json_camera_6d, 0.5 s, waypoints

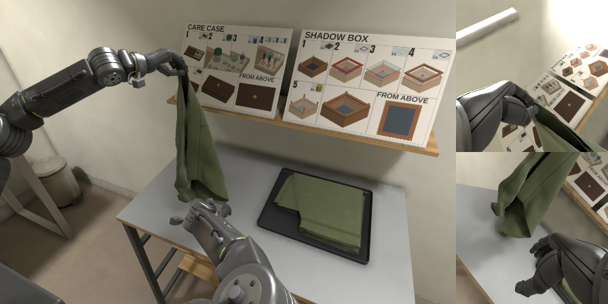R -37 213 766, 6 74 67, 24 -66 71, 57, tips 13 5 105, 17 74 105, 4 74 106, -10 75 102, -23 76 91. L -134 -224 740, 53 30 79, -53 85 3, 0, tips 18 -45 100, 18 -54 106, 3 -46 104, -11 -44 102, -23 -46 92. Base. Camera 782, -3 -80 -60
{"right": {"position": [-0.037, 0.213, 0.766], "rotation": [-0.969, -0.115, 0.217, 0.238, -0.658, 0.714], "gripper": 0.057, "thumb": [0.013, 0.005, 0.105], "index": [0.017, 0.074, 0.105], "middle": [0.004, 0.074, 0.106], "ring": [-0.010, 0.075, 0.102], "little": [-0.023, 0.076, 0.091]}, "left": {"position": [-0.134, -0.224, 0.740], "rotation": [0.665, 0.432, -0.609, -0.528, 0.849, 0.026], "gripper": 0.000, "thumb": [0.018, -0.045, 0.100], "index": [0.018, -0.054, 0.106], "middle": [0.003, -0.046, 0.104], "ring": [-0.011, -0.044, 0.102], "little": [-0.023, -0.046, 0.092]}, "base": [0.000, 0.000, 0.000]}

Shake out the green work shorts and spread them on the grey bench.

{"right": {"position": [-0.037, 0.213, 0.765], "rotation": [-0.969, -0.115, 0.217, 0.238, -0.659, 0.714], "gripper": 0.057, "thumb": [0.013, 0.005, 0.105], "index": [0.017, 0.074, 0.105], "middle": [0.004, 0.074, 0.106], "ring": [-0.010, 0.075, 0.102], "little": [-0.023, 0.077, 0.091]}, "left": {"position": [-0.117, -0.225, 0.728], "rotation": [0.865, 0.282, -0.414, -0.327, 0.944, -0.039], "gripper": 0.000, "thumb": [0.019, -0.072, 0.078], "index": [0.016, -0.025, 0.092], "middle": [0.004, -0.038, 0.099], "ring": [-0.011, -0.044, 0.102], "little": [-0.023, -0.046, 0.092]}, "base": [0.000, 0.000, 0.000]}
